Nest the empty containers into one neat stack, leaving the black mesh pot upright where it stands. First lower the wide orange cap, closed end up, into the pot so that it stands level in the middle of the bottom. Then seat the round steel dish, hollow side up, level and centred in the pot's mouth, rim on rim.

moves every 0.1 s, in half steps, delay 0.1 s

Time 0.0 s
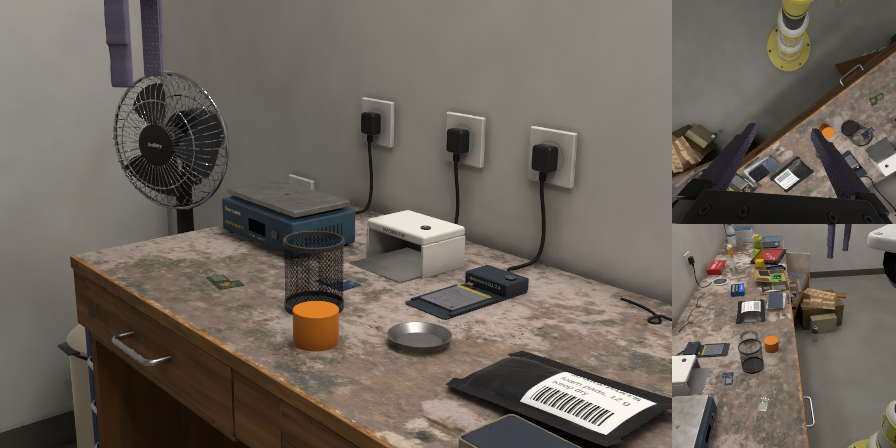C516 R454523459500600500511500599080e381455470

hold
R508514509
R520534525
R530554537
R538566546
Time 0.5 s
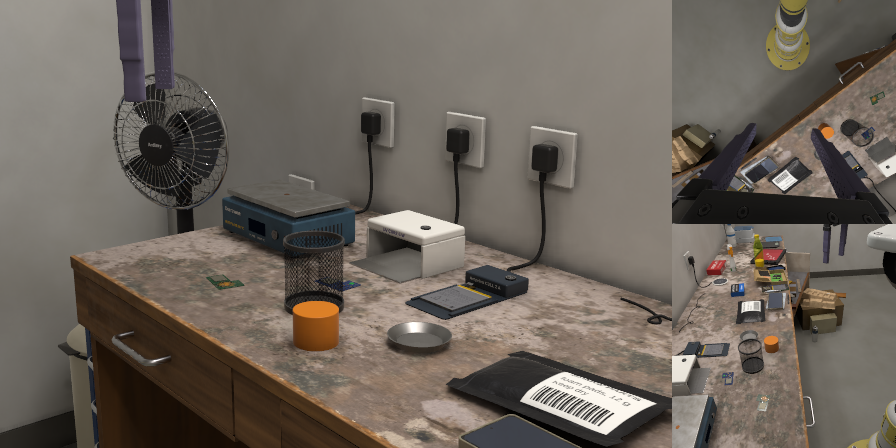C516 R457528463500600500511500599080e384455470

R543572552
R543574552
R543574552
R543574552
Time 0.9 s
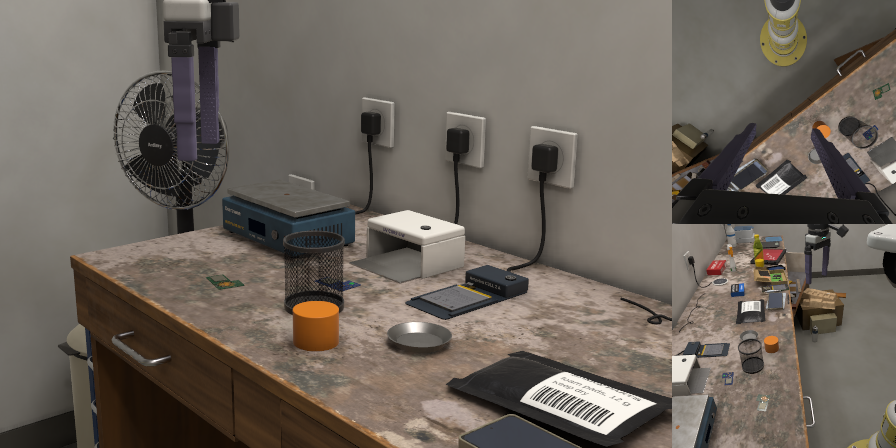C516 R466544474500600500511500599080e395460473

R543574552
R543574552
R543574552
R543572552
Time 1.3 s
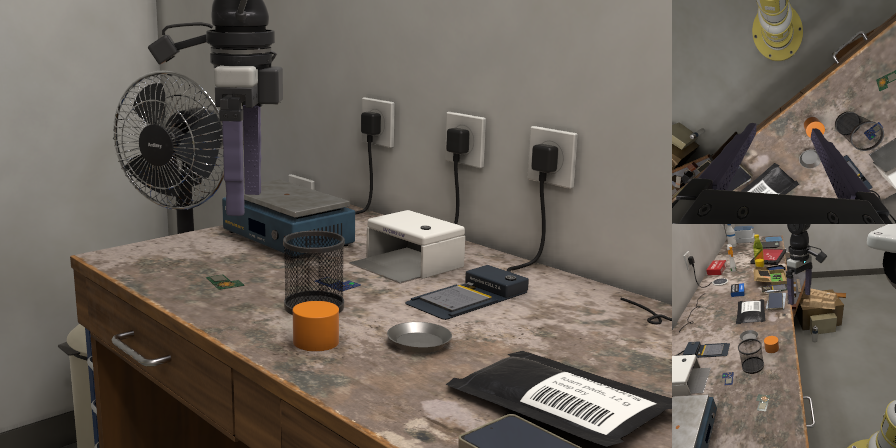C516 R476561486500600500511500599080e408467478

R543574552
R543574552
R542572551
R542572551
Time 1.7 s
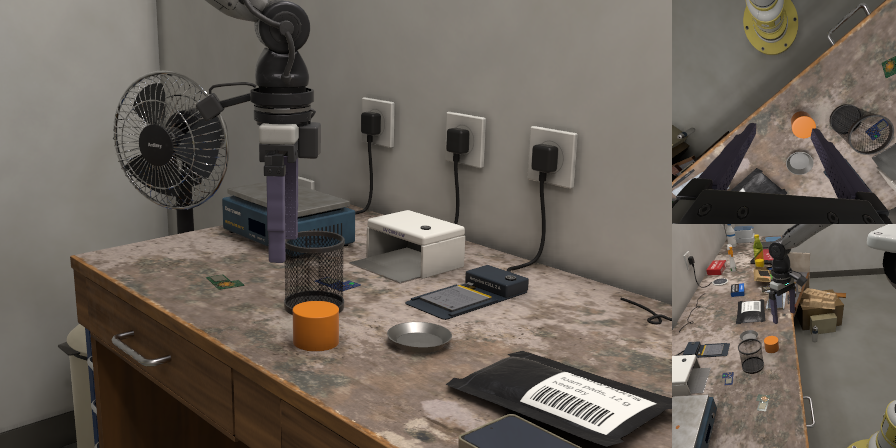C516 R485578498500600500511500599080e422478484

R537564545
R529550536
R520530523
hold
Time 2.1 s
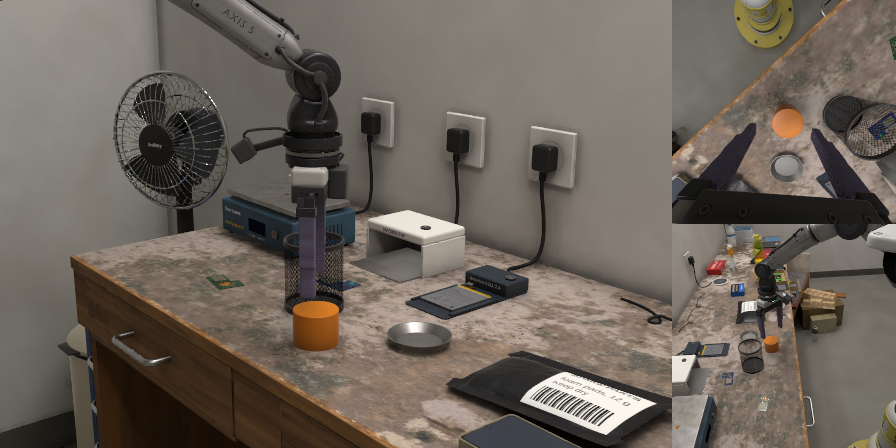C516 R493591507500600500511500599080e431490491

R501500502
hold
R497500500500500500486
R500510500
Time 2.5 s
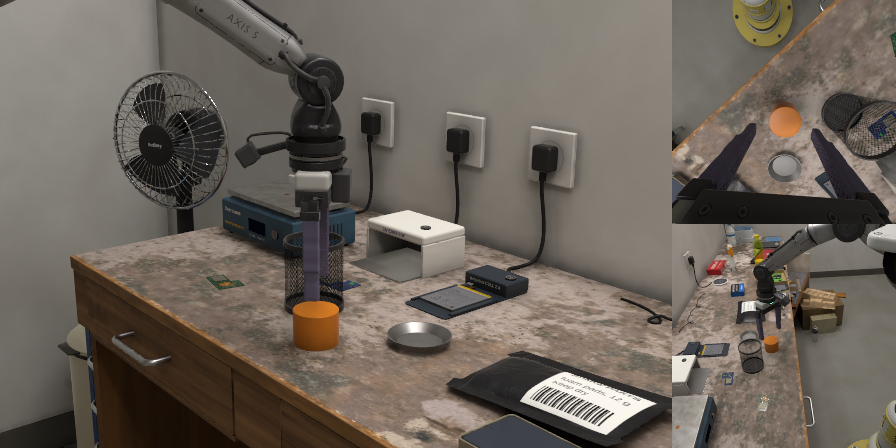C516 R493591507500600500511500599080e432492491

R501526502
R498538501
R498540501
R498538501
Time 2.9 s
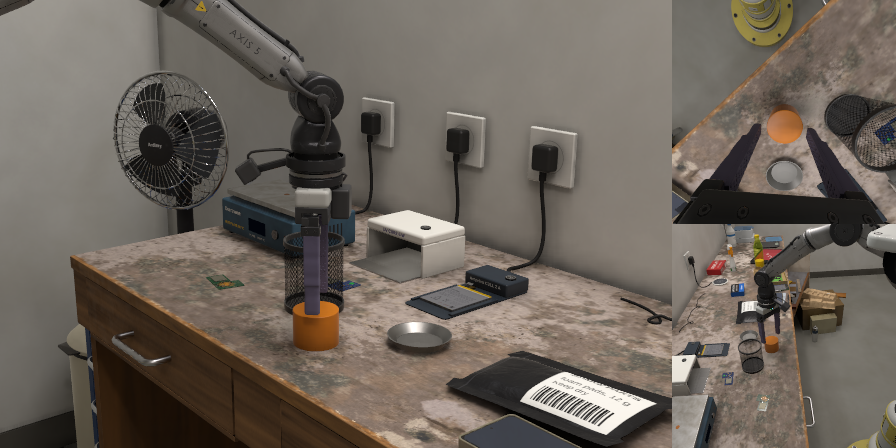C516 R493597508500600500511500599066e434494492

R500536503
R500524503
R501510502
hold
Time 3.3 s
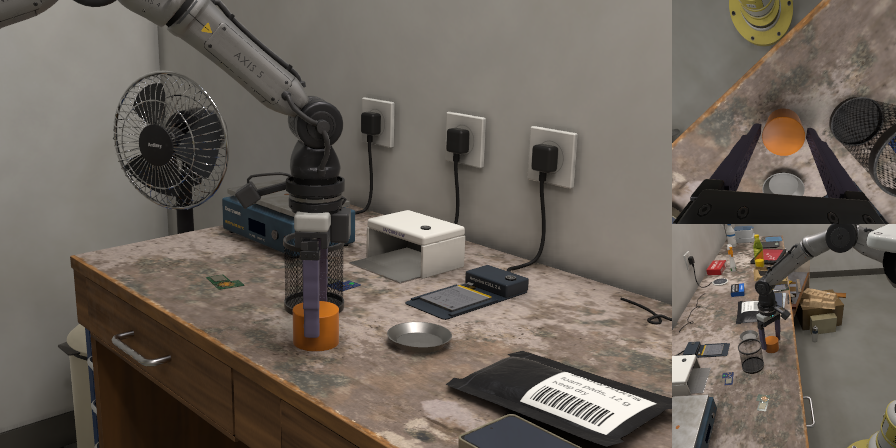C516 R493604508500600500511500599066e436498493

hold
R500498500500500500497
hold
R500500500500500500497
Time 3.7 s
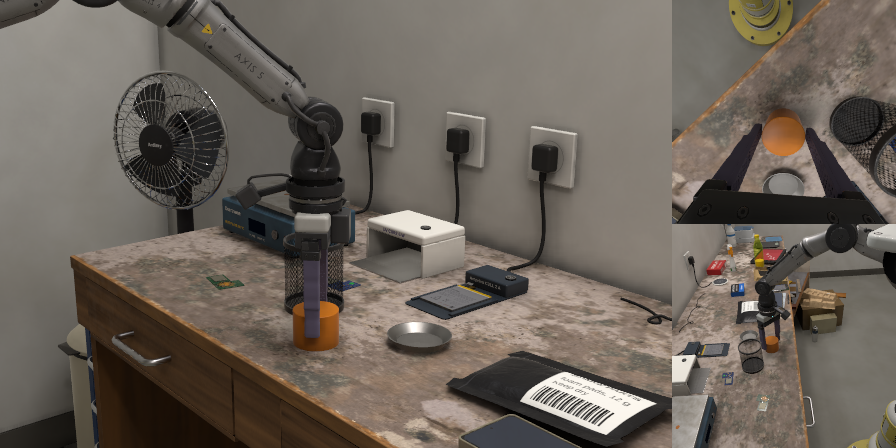C516 R493604508500600500511500599063e436498493

hold
R500500500500500500497
hold
R500500500500500500497
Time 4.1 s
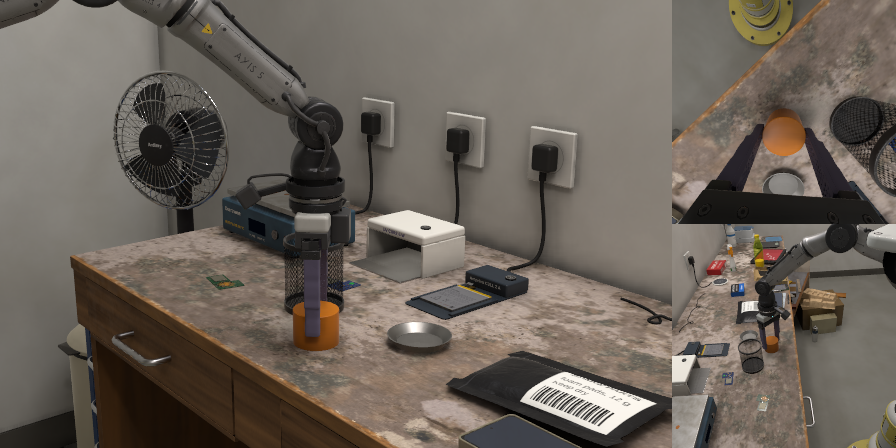C516 R493604508500600500511500599058e436498493

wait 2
R500484500
R500458500
R500434500
R500418500498500501500
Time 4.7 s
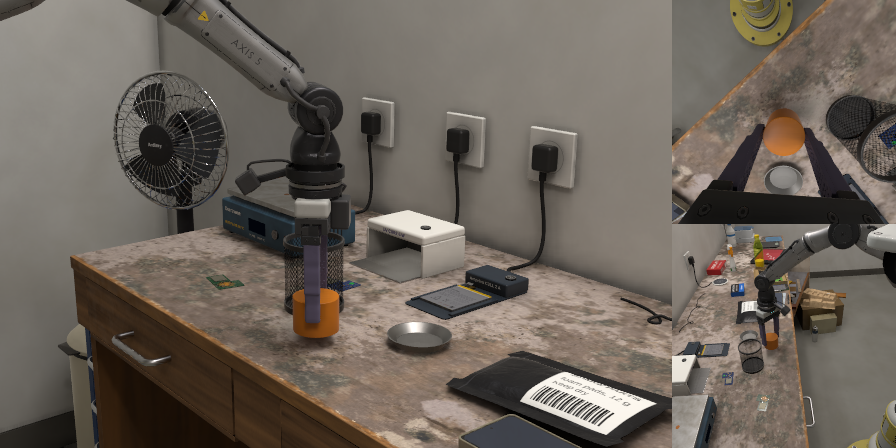C516 R493597508500600500511500599056e435496492

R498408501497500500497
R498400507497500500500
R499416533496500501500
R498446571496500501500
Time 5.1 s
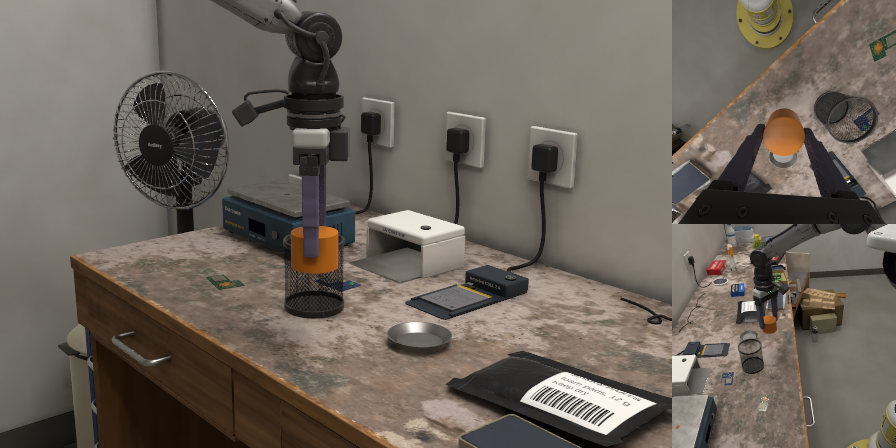C516 R493577510500600498511502599056e429486492

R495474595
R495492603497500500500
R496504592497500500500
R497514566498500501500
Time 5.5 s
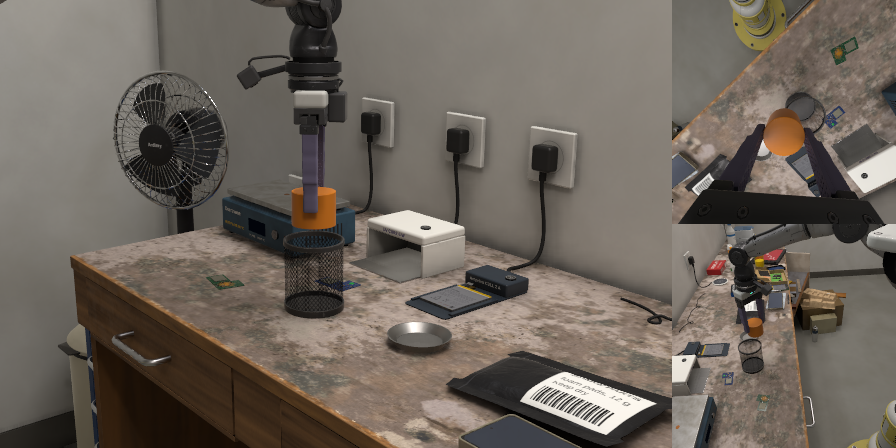C516 R492572530500600495511505599054e428489502

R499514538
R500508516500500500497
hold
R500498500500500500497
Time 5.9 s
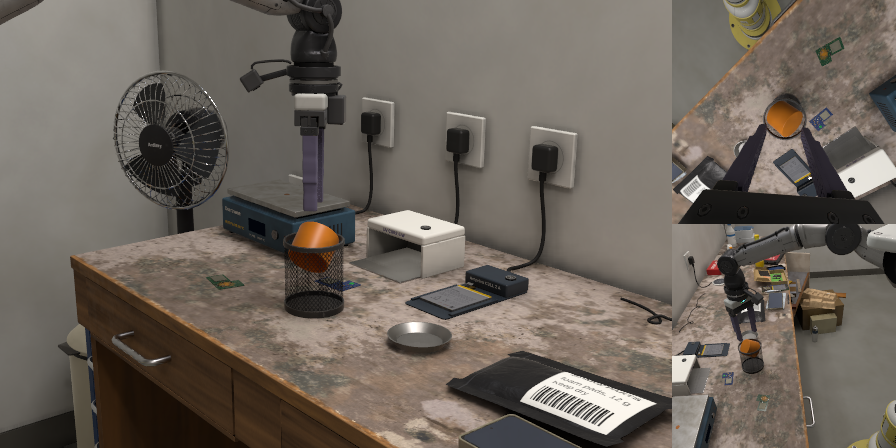C516 R492574537499600494511506599050e429494508

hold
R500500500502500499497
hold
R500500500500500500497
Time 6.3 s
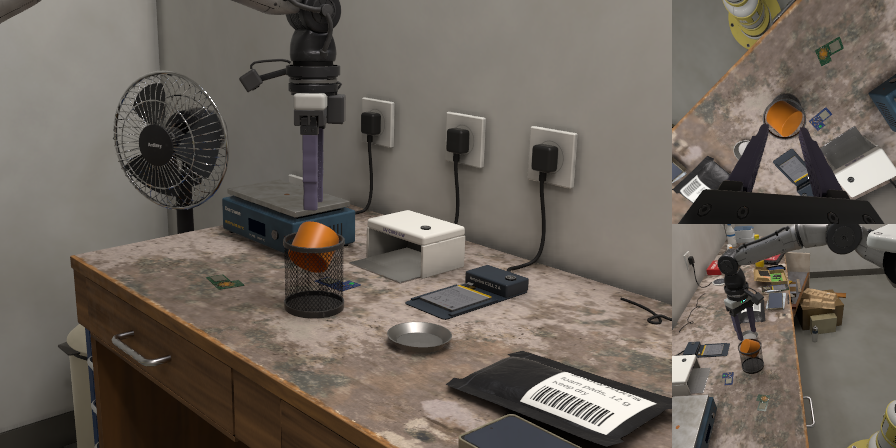C516 R492574537500600495511505599044e429494508

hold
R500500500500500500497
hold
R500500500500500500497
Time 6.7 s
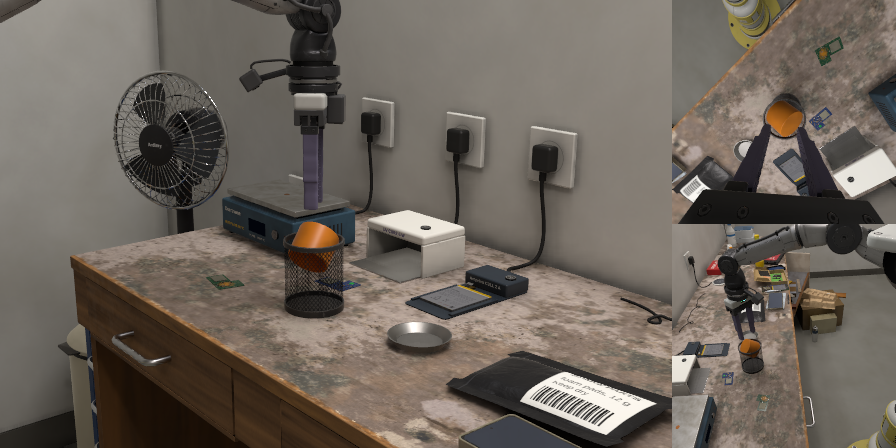C516 R492574538500600495511505599038e429494508

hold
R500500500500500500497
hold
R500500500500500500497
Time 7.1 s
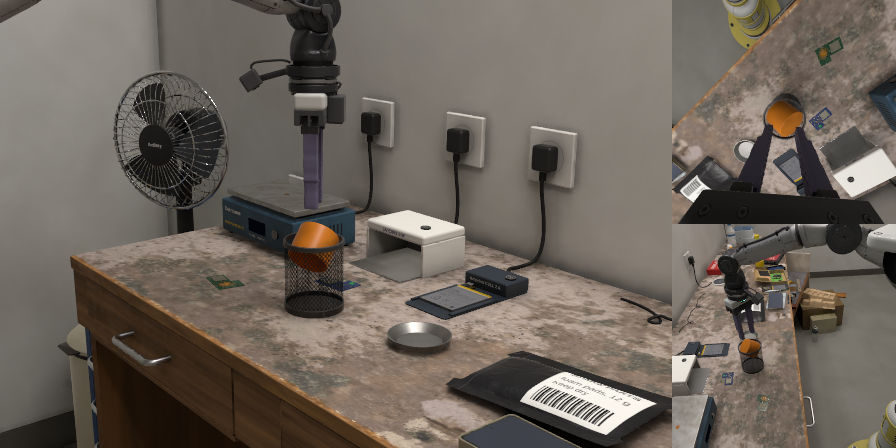C516 R492574538500600495511505599032e429494508

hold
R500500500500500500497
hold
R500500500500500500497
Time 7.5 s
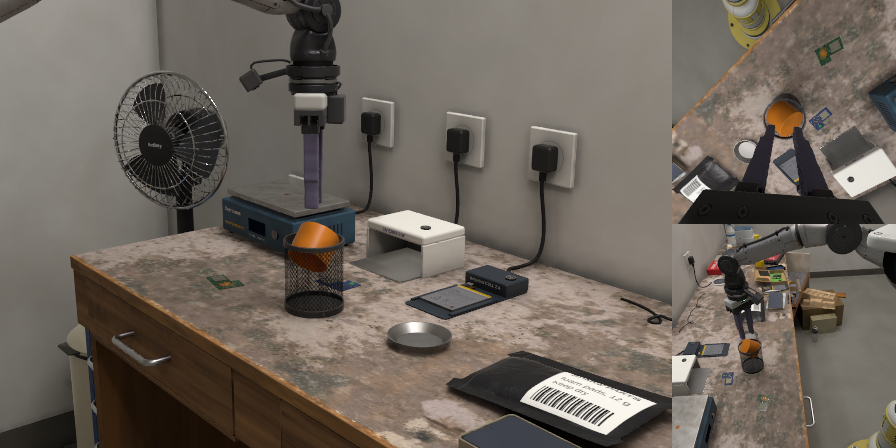C516 R492574538500600495511505599026e429494508

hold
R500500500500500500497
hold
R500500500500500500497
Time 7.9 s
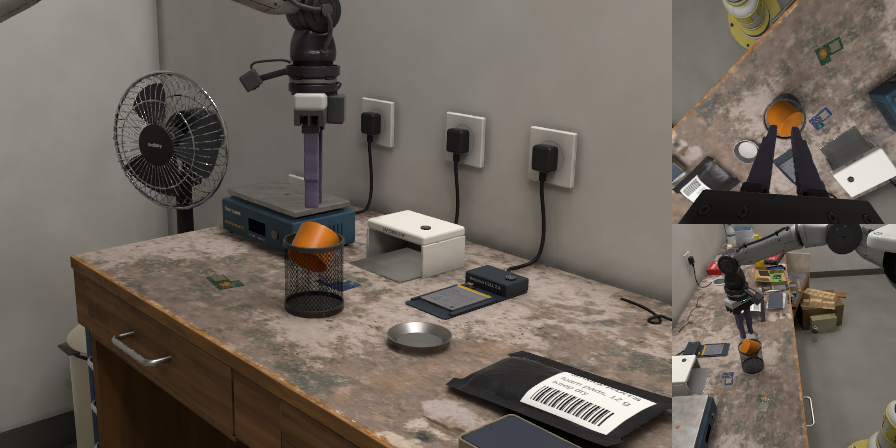C516 R492574537500600495511505599020e429494508

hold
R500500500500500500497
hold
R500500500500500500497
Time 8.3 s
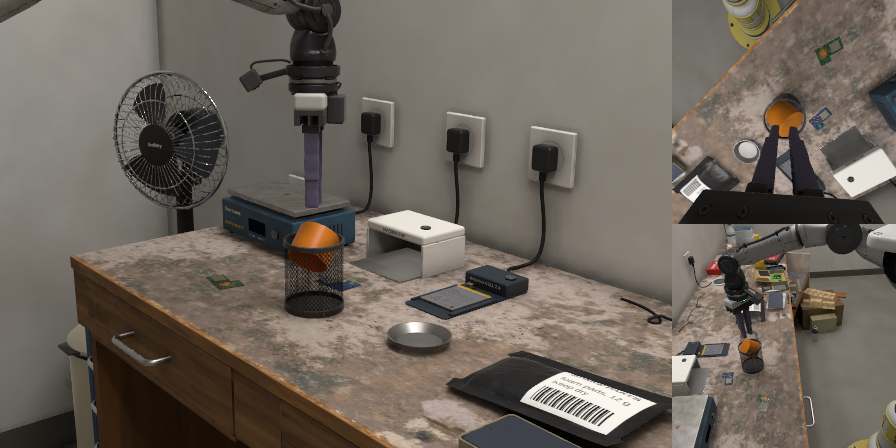C516 R492574537500600495511505599014e429494508

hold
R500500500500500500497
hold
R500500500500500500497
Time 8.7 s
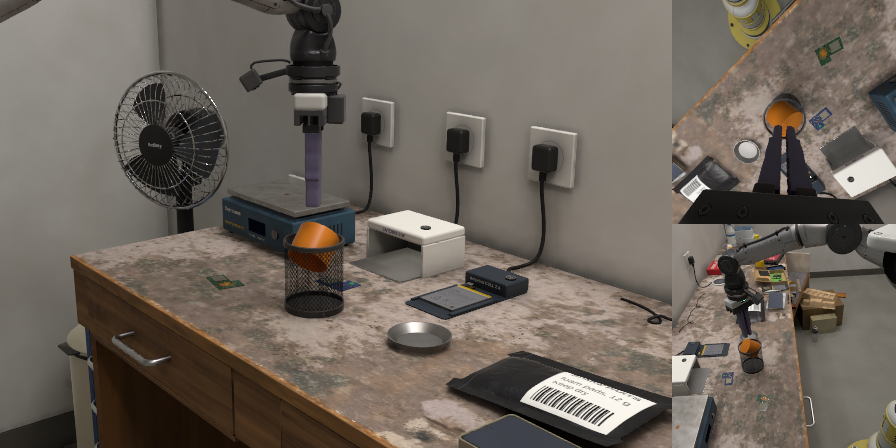C516 R492574537500600495511505599006e429494508

R500502500500492500540
R501504502500478500540
R503504503501470502540
R503504503501466502540
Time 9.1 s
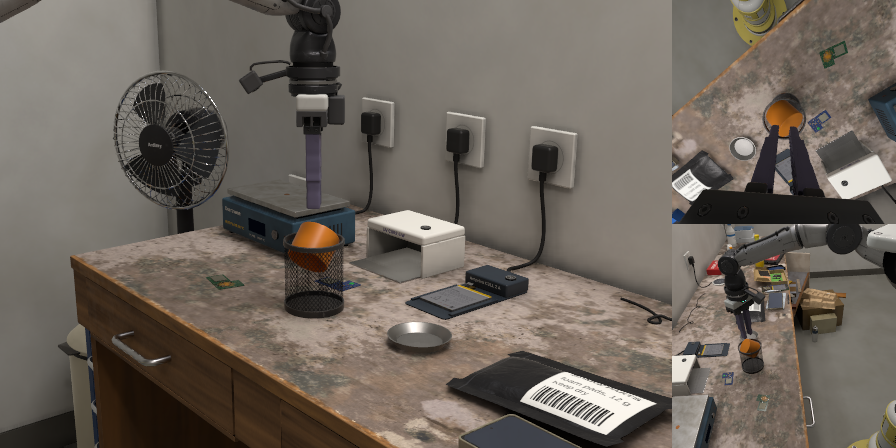C516 R492574538500600495500505600022e429494508

R503504503501466502539
R503504503501466502500
R503506503503466500500
R504506505503468500500
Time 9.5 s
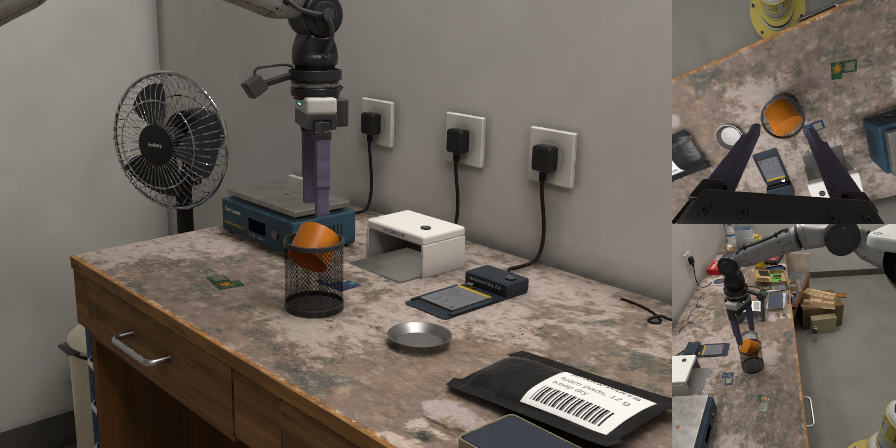C516 R492575538500600496477504597068e429495508

R503504503501468502500
R503506503500466500500
R503506503500466500500
R500508503501466502500
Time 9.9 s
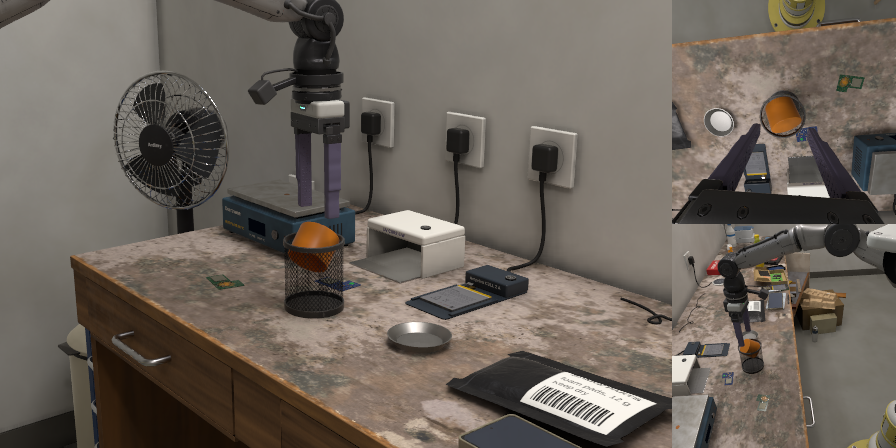C516 R493576539501600497450503586068e430495508

R501508502503466500500
R501510502501468502500
R501512502501468502500
R500514500501466502500
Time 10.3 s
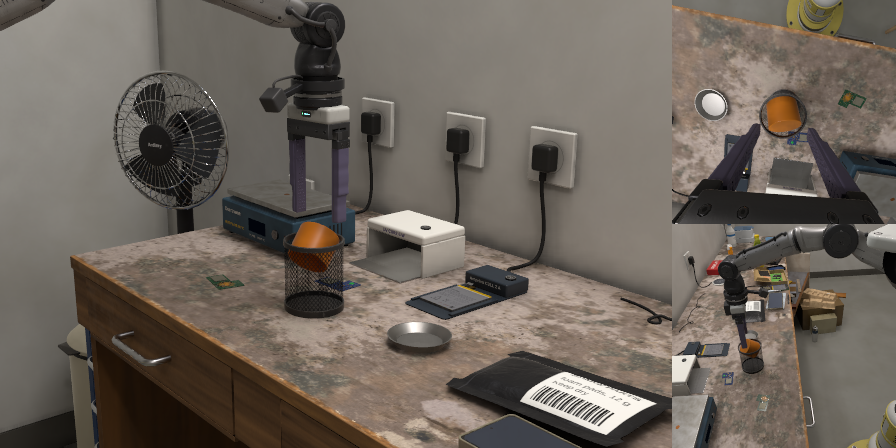C516 R493578540500600499432501573068e430496508

R500514500503466500500
R500514500502468499500
R500508500500476500500
R500504500500488500500
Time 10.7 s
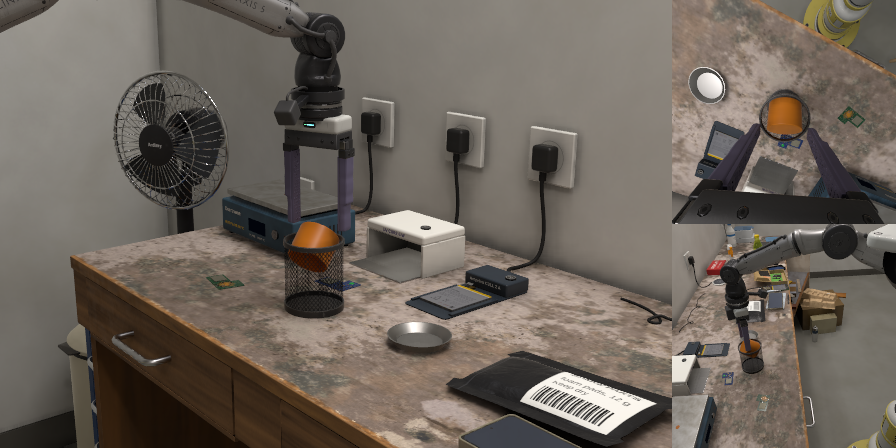C516 R493581540500600500414500551068e431497508

hold
hold
R498508501
R498516501
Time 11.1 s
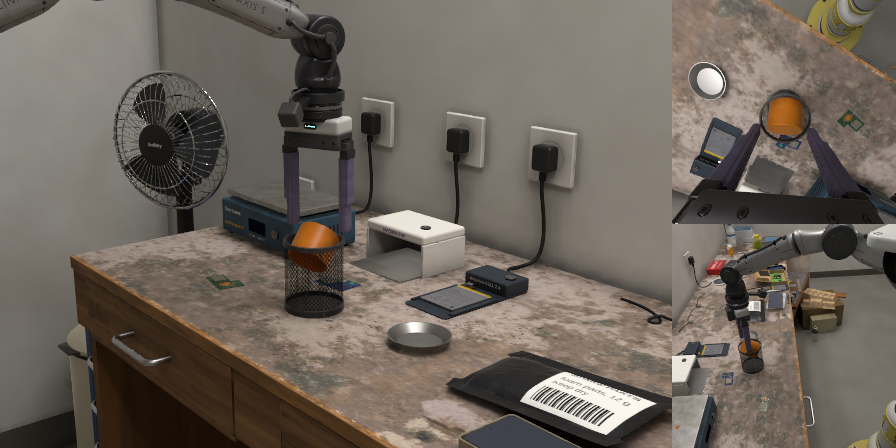C516 R493582540500600500412500548068e431497508

R498518501
R500512500
hold
hold
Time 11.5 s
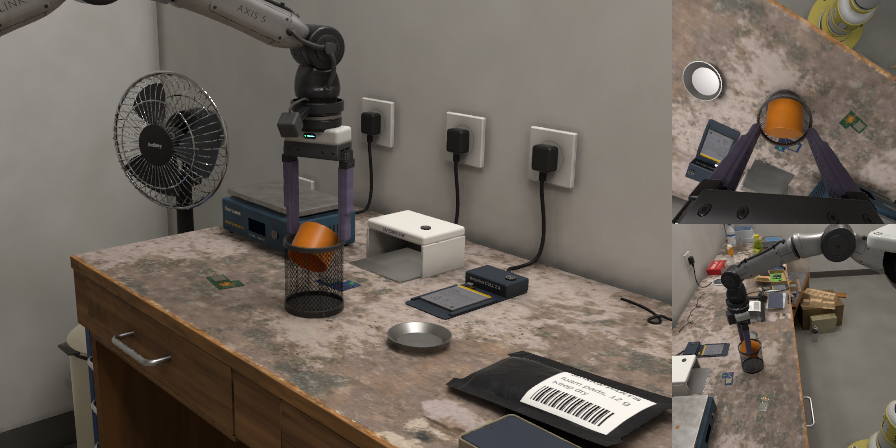C516 R493585540500600500412500548068e431498509

hold
R501500502500500500497
hold
R500500500500500500497
hold
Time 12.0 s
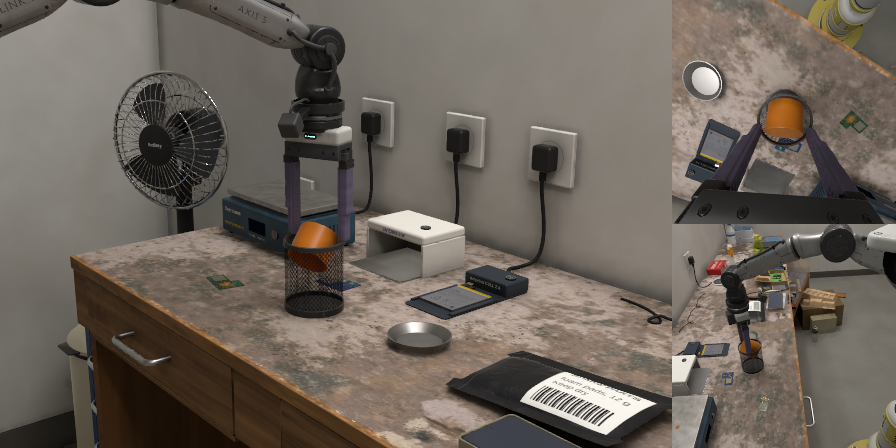C516 R493585540500600500412500548062e432499509

R500500500500500500497
hold
R500500500500500500497
hold
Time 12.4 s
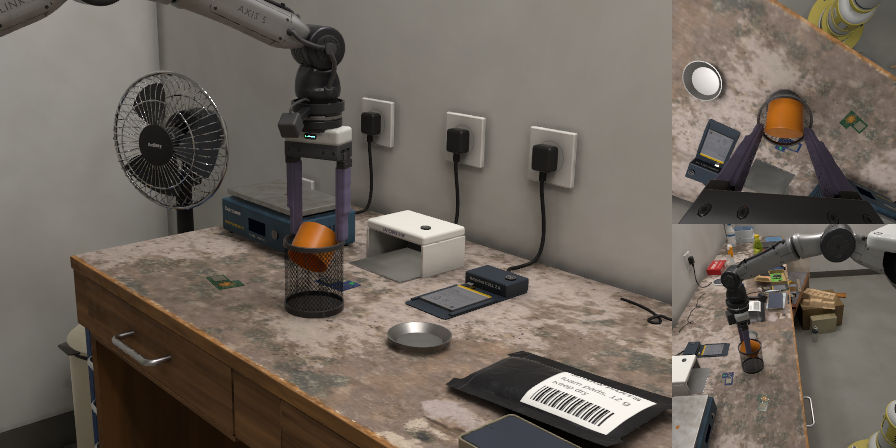C516 R493585540500600500412500548057e432499509

R500500500500500500497
hold
R500500500500500500497
R500500500500500500497
R500500500500500500497
hold
R500500500500500500497
R500500500504500499500
R499498498510500496500
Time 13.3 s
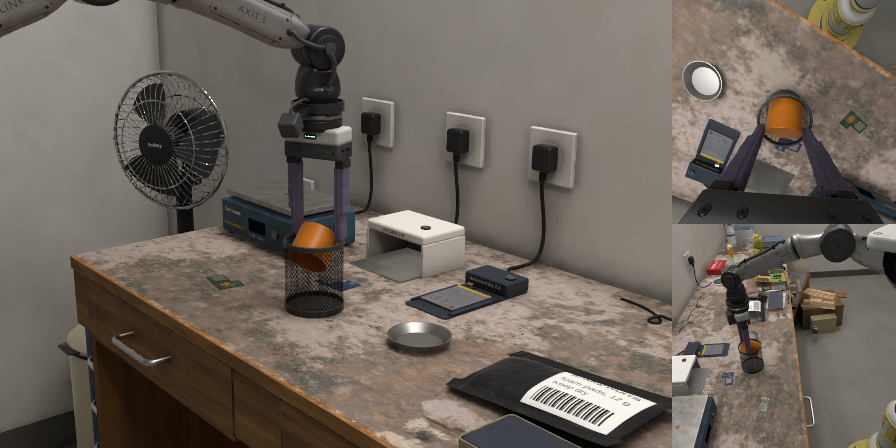C516 R493585540500600500412500548055e432499509

R499496498516500491497
R499494498522500489500
R497494497523500487497
R499492496523500487500
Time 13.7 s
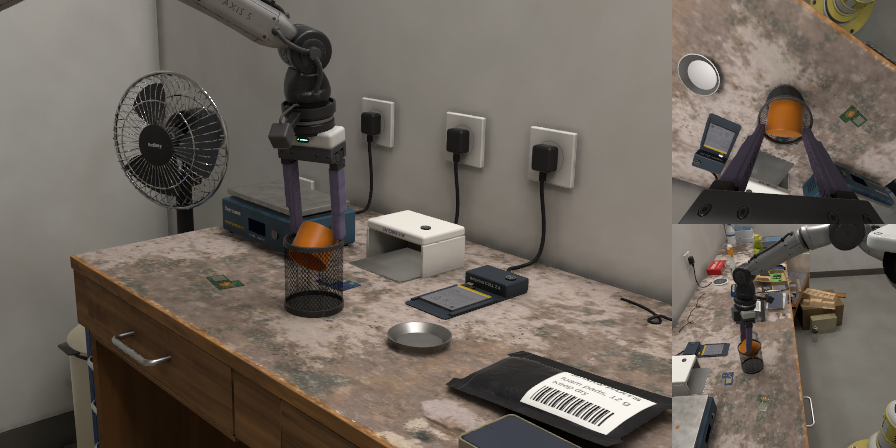C516 R493584540507599514412500548054e429493504

R499490496522500489500
R499488498521500487500
R499490498516500491500
hold
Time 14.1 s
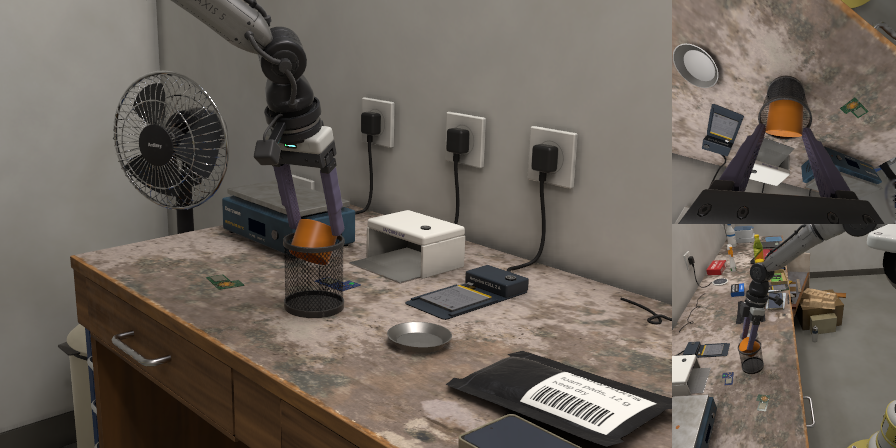C516 R493582539517594530412500548054e424486498

hold
R500500500
R500500500500500500497
R500498500503500497500
R499496498509500495500
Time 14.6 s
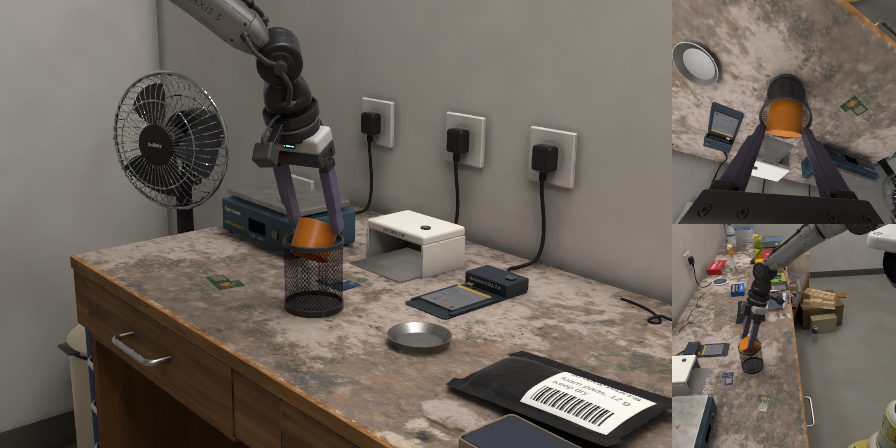C516 R493582539517593532412500548054e424485497

R499490496513500494500
R499486496516500491500
R497482497519500488500
R497478497523500487500
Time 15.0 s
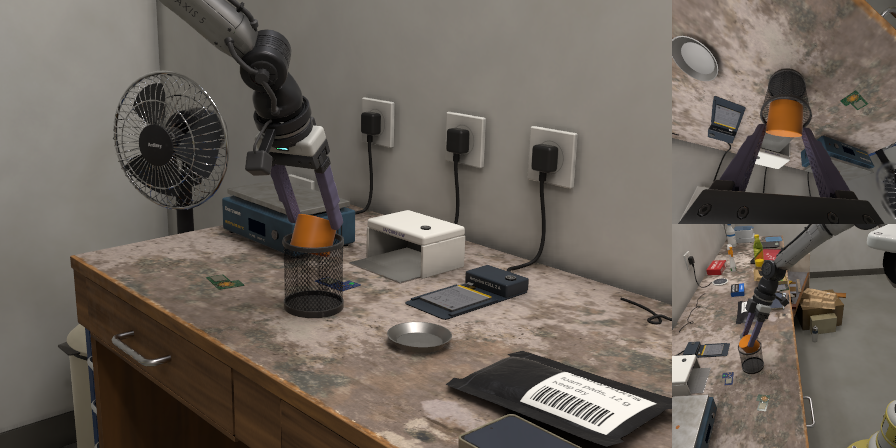C516 R492580538522589540412500548054e422483493

R498470494528500486500
R498462491529500485500
R498464480526500485500
R495474461521500487500
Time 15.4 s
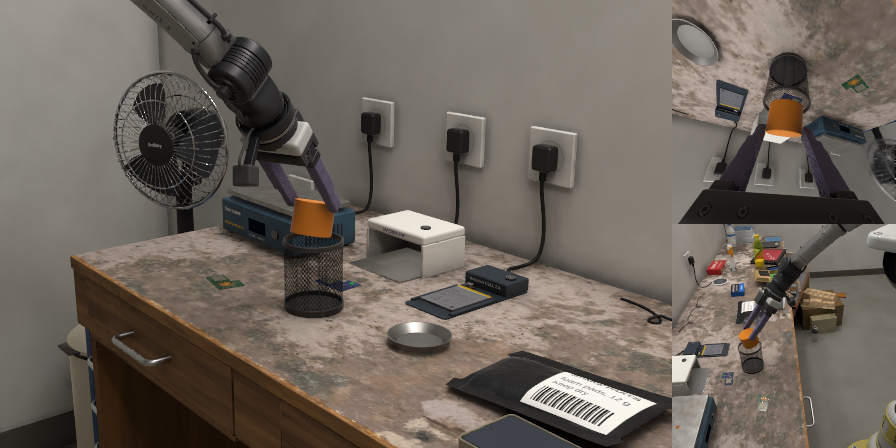C516 R492572536532574559412499548054e416481487

R495486446513500491500
R495498437509498495500
R496504435506498498500
R494504433504500499500
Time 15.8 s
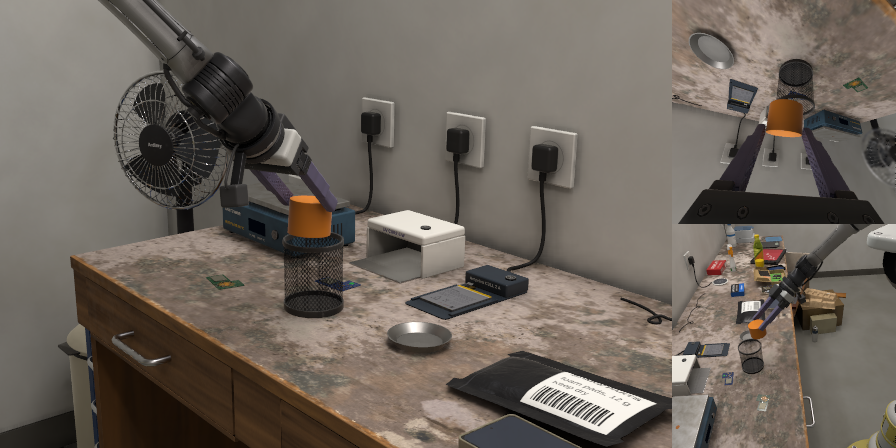C516 R491570526536566566412500548054e413481478

R494512436504500499500
R498526443503500497500
R498542459
R498558480502500499500
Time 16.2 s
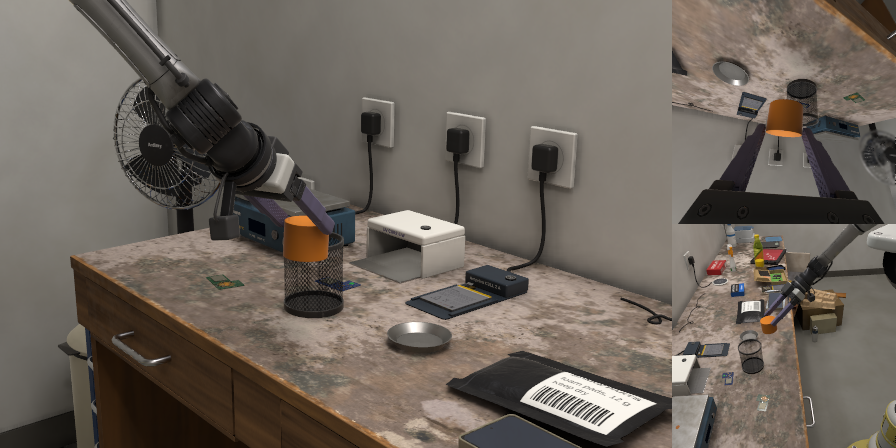C516 R490574510537563568412500548054e414483471

R499566493
R500566497e533538498
R500564500
R500558500
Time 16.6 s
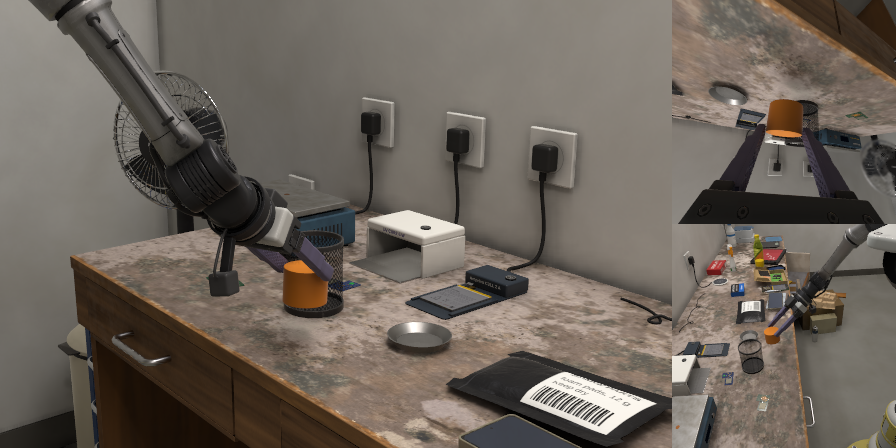C516 R490588509537563568412500548054e419491469

R500546500
R500534500
R500524500
R500516500
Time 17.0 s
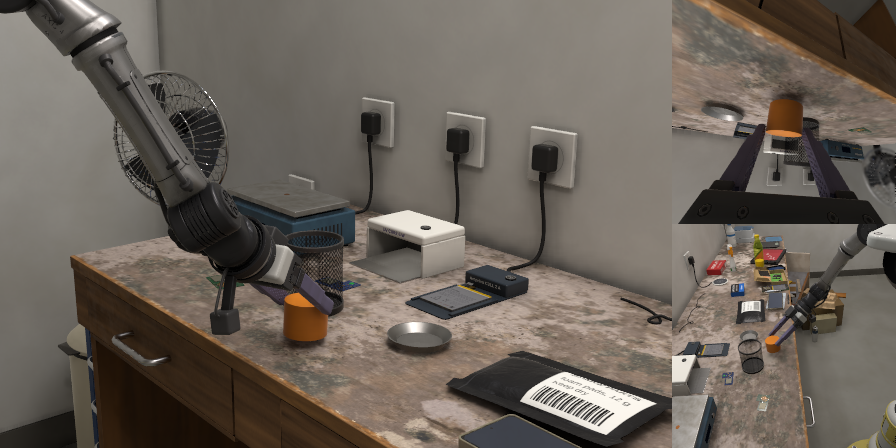C516 R490598509537563568412500548054e424499469

R500510500
hold
hold
hold
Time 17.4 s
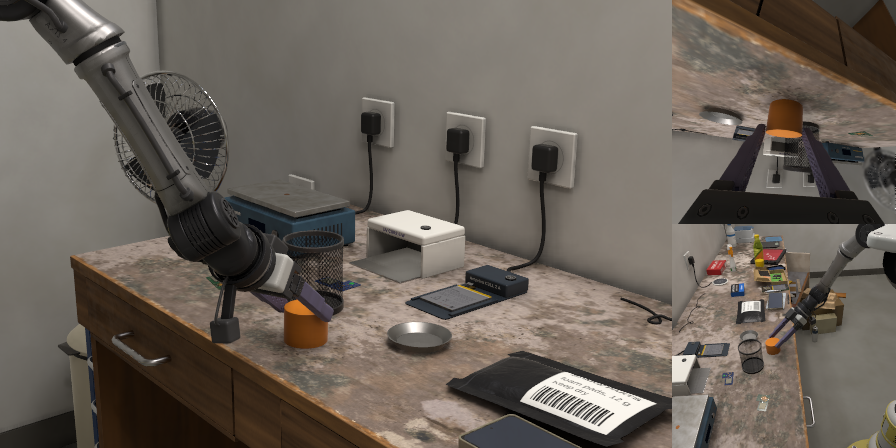C516 R490599509537563568412500548054e425500468

R500500500500500500514
hold
hold
hold
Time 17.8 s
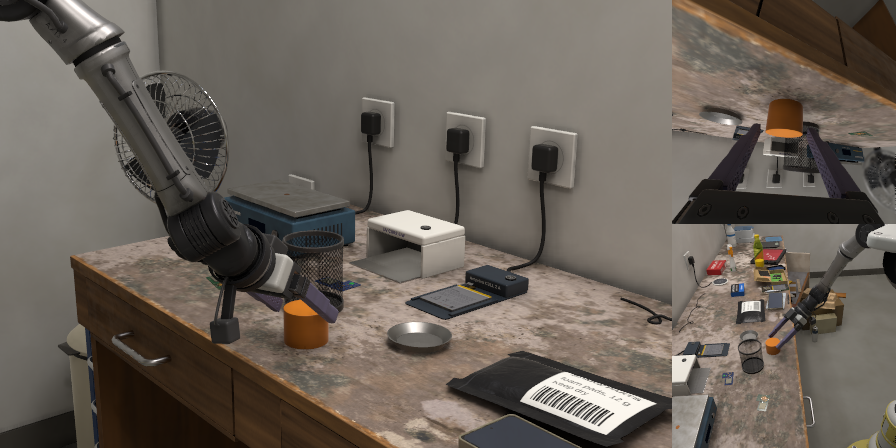C516 R490600509537563568412500548068e425500468

R501500502495504504500
R501502502488510508500
R501502504482514510500
R501504504479516513500
